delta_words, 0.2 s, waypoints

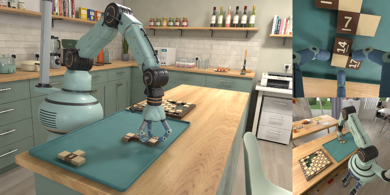R 42 374 822, 0 100 0, 75 0 66, 46, tips 0 -32 132, 27 15 133, -27 16 133. Base. Camera 1245, 1 24 97, 100 -5 0

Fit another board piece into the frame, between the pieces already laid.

R down 3 tipaway 0 close 1t500500500i500500500m500499500
